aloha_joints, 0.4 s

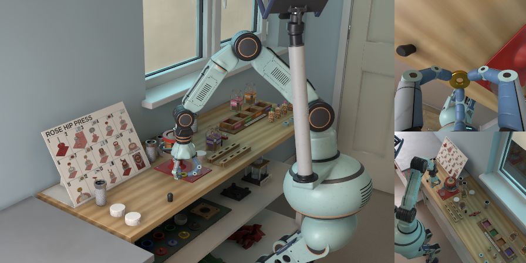R joints -41 34 105 -11 35 133, 350 323 48, 1 0 -100, 12 -99 0, 32, tips 0 -25 132, 21 11 132, -20 11 132. Torso joints 240. Base. Camera -819 1816 1041, 55 -74 -39, -80 -60 1
[-0.709, 0.585, 1.827, -0.196, 0.611, 2.314, 0.22, 0.000, -0.025, 0.132, 0.021, 0.011, 0.132, -0.020, 0.011, 0.132, 0.240, 0.000, 0.000, 0.000]

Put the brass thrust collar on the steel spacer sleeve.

[-0.675, 0.408, 1.773, -0.144, 0.838, 2.261, 0.12, 0.000, -0.020, 0.129, 0.013, 0.007, 0.128, -0.013, 0.007, 0.127, 0.240, 0.000, 0.000, 0.000]
